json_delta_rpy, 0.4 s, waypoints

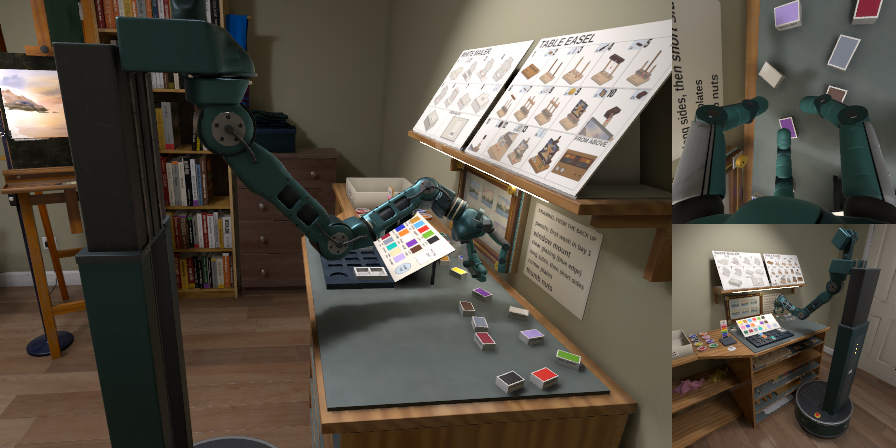R 685 29 932, 38 -30 -87, -79 39 -48, 42, tips 0 -29 153, 26 15 153, -26 15 153. Base. Camera 186 -849 1361, 13 94 -32, 99 -13 3

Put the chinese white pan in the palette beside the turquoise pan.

{"arm": {"position": {"x": 57.0, "y": -41.6, "z": -51.2}, "rotation": {"roll": 5.7, "pitch": -0.2, "yaw": -2.8}, "thumb": {"thumb_x": 0.0, "thumb_y": -0.1, "thumb_z": 0.0}, "index": {"index_x": 0.1, "index_y": -0.1, "index_z": -0.1}, "middle": {"middle_x": -0.2, "middle_y": -0.1, "middle_z": -0.1}}, "base": {"forward": -0.2, "left": 0.0, "turn_left": 0.0}}
